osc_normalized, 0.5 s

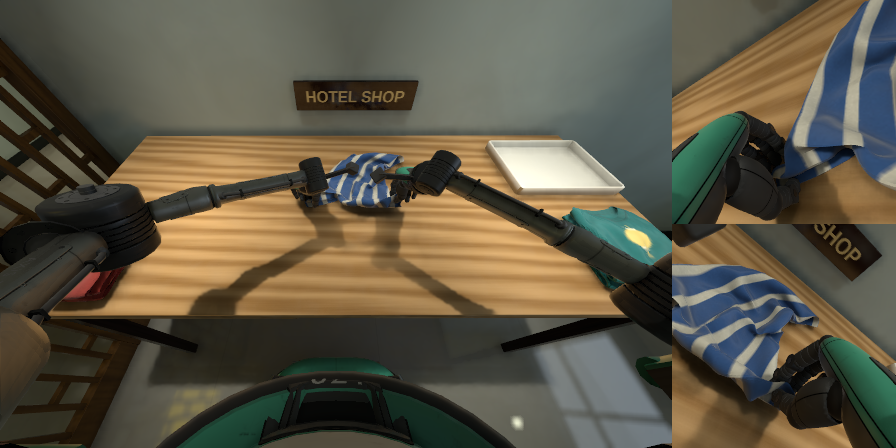R 541 -170 871, 5 0 -100, 100 -3 5, 0, tips 18 47 122, 26 57 126, 5 54 126, -13 49 122, -27 50 110. L 590 72 814, 3 0 -100, -93 -38 -2, 23, tips 16 -31 122, 21 -68 124, 4 -71 125, -12 -70 122, -28 -71 109. Base. Head 0 48. Camera 115 0 1326, 60 0 -80, 0 -100 0

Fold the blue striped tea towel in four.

[0.000, 0.000, 0.000, 0.000, 0.000, 0.000, 1.00, 0.000, 0.000, 0.000, 0.000, 0.000, 0.000, 0.000, 0.000, 0.000, 0.000, 0.000, 0.000, 0.000, 0.000, 0.000, -0.005, 0.002, -0.013, 0.000, 0.000, 0.000, 0.62, -0.004, 0.040, 0.020, 0.000, -0.008, 0.006, -0.003, -0.001, 0.006, 0.000, 0.031, 0.000, -0.001, 0.030, 0.000, 0.000, 0.000, 0.000, 0.000, 0.000]
